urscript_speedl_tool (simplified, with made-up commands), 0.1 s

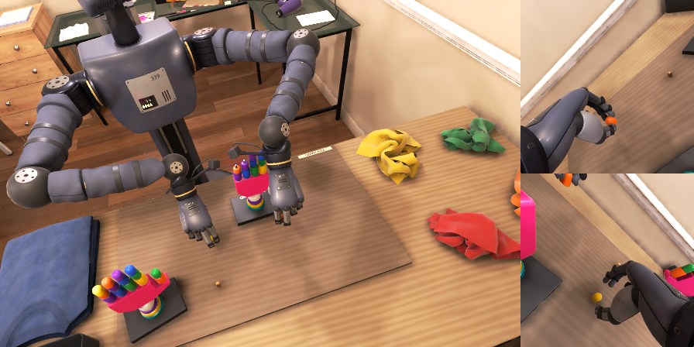R -225 753 404, 3 100 -4, 41 -5 -91, 47, tips 15 16 124, 24 78 125, 6 77 125, -10 40 66, -21 39 60. L -13 657 390, 1 100 -6, -15 6 99, 11, tips 15 -33 124, 24 -58 125, 6 -59 125, -10 -40 59, -21 -40 54. Base. Camera 811, -8 77 63, 99 10 0

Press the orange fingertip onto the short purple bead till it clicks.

right: speedl(in_tool([0.000, 0.000, 0.000, 0.00, 0.00, 0.00]), a=5)
right: rq_move(131)
right: set_thumb([0.000, 0.000, 0.000])
right: set_index([0.000, 0.000, 0.000])
right: set_middle([0.000, 0.000, 0.000])
right: set_ring([0.000, 0.000, 0.000])
right: set_little([0.000, 0.000, 0.000])
left: speedl(in_tool([0.053, 0.087, -0.220, -0.01, -0.03, -0.09]), a=5)
left: rq_move(255)
left: set_thumb([0.000, 0.000, 0.000])
left: set_index([0.000, 0.000, 0.000])
left: set_middle([0.000, 0.000, 0.000])
left: set_ring([0.000, 0.000, 0.000])
left: set_little([0.000, 0.000, 0.000])
set_base([0.000, 0.000, 0.00])
